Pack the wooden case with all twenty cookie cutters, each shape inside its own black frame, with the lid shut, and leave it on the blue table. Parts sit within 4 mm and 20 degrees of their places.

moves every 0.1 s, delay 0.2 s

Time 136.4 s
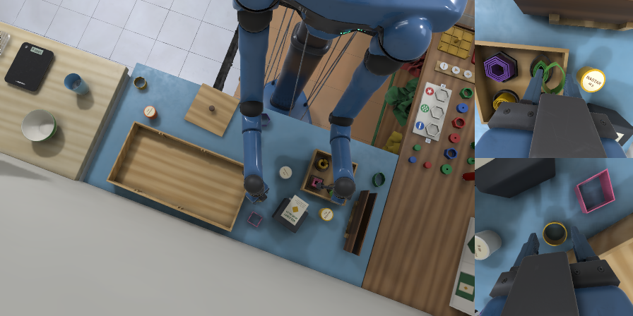C582 R526830252517597481426500432063e515779343 L615824254523597488457499410041e612793334

L503502506
hold
hold
R500504501 L499505500500499499500
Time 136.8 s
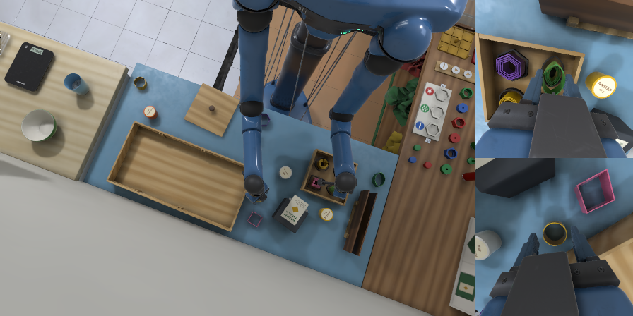C582 R526830252517597481426500432063e515779343 L617825259524597491463500407041e613794339

R499509501 L499511500
R499514501 L500514501
R500515500 L500515501
R500511500 L500516500
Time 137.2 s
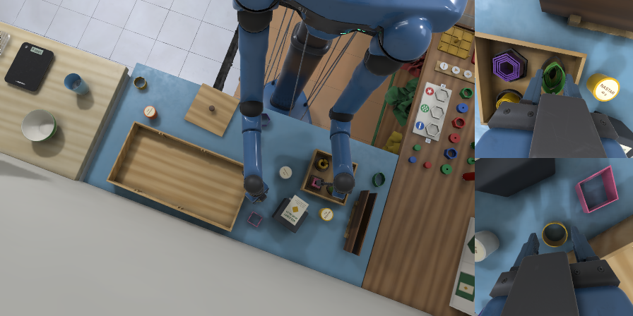C582 R526833252517597481426500432063e515779343 L617828259525597491464500407041e613794340

R500505500 L500514500
L500509500
L500505500
R500500500
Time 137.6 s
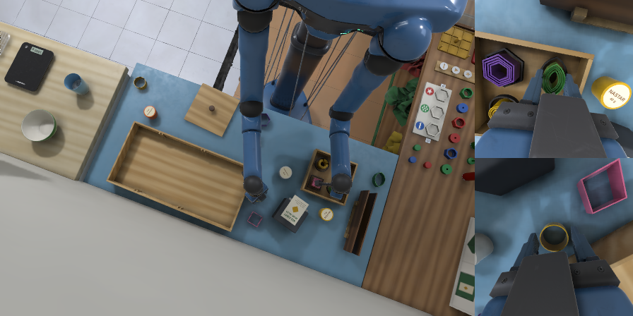C582 R526837252517597481426500432063e515779343 L617835259525597491464500407041e613795342

hold
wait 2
R500499500500500500460 L500500500500500500512
R500499500500500500460
R500500500500500500460
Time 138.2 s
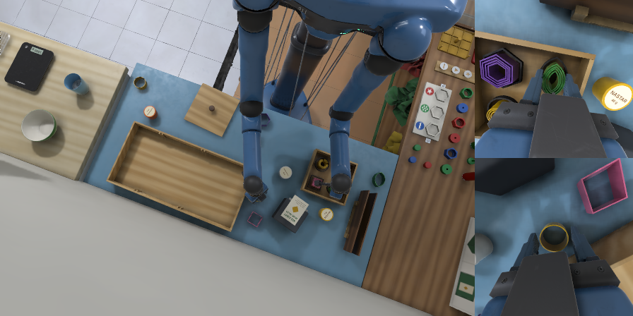C582 R526837252517597481426500432063e515779343 L617835259524597491464500407041e613795342

hold
R500500500500500500460
R500499500500500500490
R500496501500500500490 L500497501
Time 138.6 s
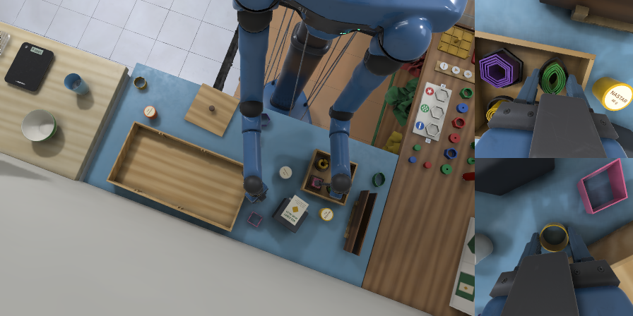C582 R526837252517597481426500432051e515779343 L617835259524597491464500407053e613795342

R500489501500500500490 L500493501
R500480500 L500485500
R500469500 L500477500
R500468500 L500477500
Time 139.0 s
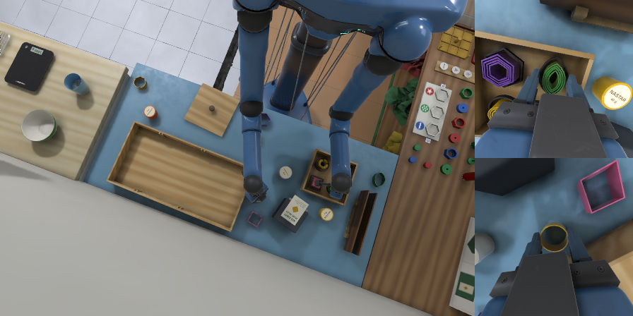C582 R526835252517597481426500432050e515780343 L617834259524597491464500407053e613795342

R500476500 L500483500
R501486500 L500490500
hold
L500499500
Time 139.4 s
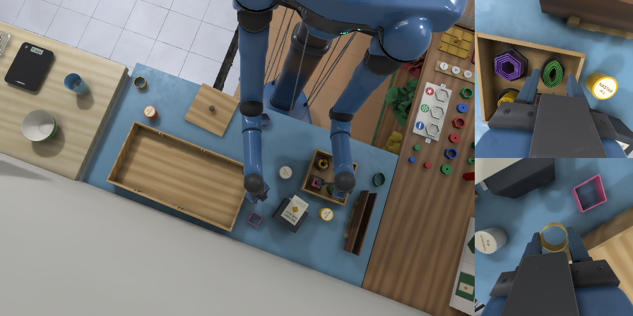C582 R526823252517597481426500432050e515779342 L617825259524597491464500407053e613794339

hold
hold
B496498503
B486493511
